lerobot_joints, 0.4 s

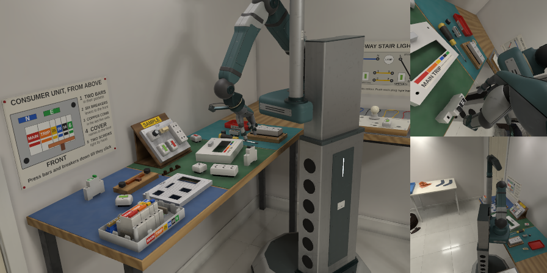R joints -92 34 115 70 156, 49 314 119, -24 -9 -97, 36 -93 0, 40, tips 15 9 124, 16 84 126, 7 44 74. Torso joints 689. Base. Camera -1062 1240 586, 80 -51 -31, -56 -83 -6
{"j1.pos": -92.0, "j2.pos": 34.3, "j3.pos": 115.4, "j4.pos": 69.7, "j5.pos": 155.9, "grip.pos": 41, "thumb_x.pos": 15.0, "thumb_y.pos": 9.2, "thumb_z.pos": 124.1, "index_x.pos": 15.6, "index_y.pos": 84.1, "index_z.pos": 125.6, "middle_x.pos": 6.7, "middle_y.pos": 43.8, "middle_z.pos": 74.2, "t1.pos": 688.8, "forward.pos": 0.0, "left.pos": 0.0, "turn_left.pos": 0.0}

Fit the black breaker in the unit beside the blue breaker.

{"j1.pos": -91.9, "j2.pos": 38.0, "j3.pos": 114.6, "j4.pos": 67.1, "j5.pos": 155.3, "grip.pos": 41, "thumb_x.pos": 14.9, "thumb_y.pos": 9.3, "thumb_z.pos": 124.2, "index_x.pos": 15.5, "index_y.pos": 84.0, "index_z.pos": 125.6, "middle_x.pos": 6.7, "middle_y.pos": 43.8, "middle_z.pos": 74.4, "t1.pos": 688.9, "forward.pos": 0.1, "left.pos": 0.0, "turn_left.pos": 0.0}
